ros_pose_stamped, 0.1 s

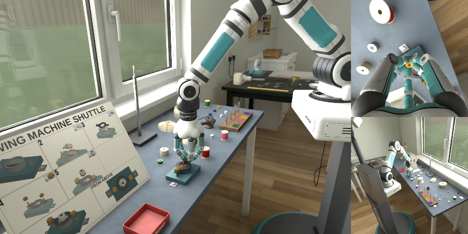R 557 177 53, 0 1 -100, 30 95 1, 13, tips 0 -14 147, 12 -6 147, 8 11 146, -12 10 147, -14 -4 144. Base. Camera 432 965 506, 20 -92 -35, -98 -20 -3
pose: {position: {x: 0.5566, y: 0.1773, z: 0.0525}, orientation: {x: -0.154, y: -0.988, z: -0.004, w: 0.003}}
gripper: {position: 0.0127}
thumb: {thumb_x: 0.0000, thumb_y: -0.0142, thumb_z: 0.1466}
index: {index_x: 0.0124, index_y: -0.0060, index_z: 0.1466}
middle: {middle_x: 0.0081, middle_y: 0.0108, middle_z: 0.1461}
ring: {ring_x: -0.0121, ring_y: 0.0096, ring_z: 0.1466}
little: {little_x: -0.0145, little_y: -0.0041, little_z: 0.1443}
base: {forward: 0.0000, left: 0.0000, turn_left: 0.000}

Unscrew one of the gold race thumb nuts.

pose: {position: {x: 0.5576, y: 0.1770, z: 0.0515}, orientation: {x: 0.076, y: -0.997, z: -0.004, w: 0.000}}
gripper: {position: 0.0000}
thumb: {thumb_x: 0.0000, thumb_y: -0.0046, thumb_z: 0.1408}
index: {index_x: 0.0007, index_y: -0.0004, index_z: 0.1397}
middle: {middle_x: 0.0068, middle_y: -0.0019, middle_z: 0.1400}
ring: {ring_x: -0.0021, ring_y: 0.0036, ring_z: 0.1407}
little: {little_x: -0.0105, little_y: -0.0031, little_z: 0.1423}
base: {forward: 0.0001, left: 0.0001, turn_left: 0.000}
